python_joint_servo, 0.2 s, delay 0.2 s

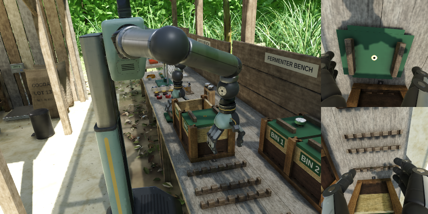R joints 105 72 -126 114 -69 -5 -56, 414 -406 194, 0 -1 -100, -99 -10 0, 90, tips 0 -55 145, 23 53 146, 0 53 147, -23 53 147. L joints 75 65 -122 120 -51 -27 -37, 322 323 63, 1 0 -100, 100 10 1, 126, tips 0 95 132, 23 -93 134, 0 -93 134, -23 -93 134. Torso joints 841. Base. Camera 152 -1165 690, 2 93 -38, 99 -6 -8
right.servo_j([1.824, 1.258, -2.191, 1.995, -1.199, -0.088, -0.974])
right.gripper.move(0.090)
right.move_thumb(0.000, -0.055, 0.145)
right.move_index(0.023, 0.053, 0.146)
right.move_middle(0.000, 0.053, 0.147)
right.move_ring(-0.023, 0.053, 0.147)
left.servo_j([1.317, 1.140, -2.128, 2.094, -0.894, -0.468, -0.650])
left.gripper.move(0.126)
left.move_thumb(0.000, 0.095, 0.132)
left.move_index(0.023, -0.093, 0.134)
left.move_middle(0.000, -0.093, 0.134)
left.move_ring(-0.023, -0.093, 0.134)
torso.move(0.841)
base.move(0.000, 0.000, 0.000)

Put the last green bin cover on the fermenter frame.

right.servo_j([1.825, 1.259, -2.191, 1.997, -1.200, -0.088, -0.974])
right.move_index(0.023, 0.053, 0.147)
left.servo_j([1.298, 1.136, -2.130, 2.078, -0.868, -0.474, -0.669])
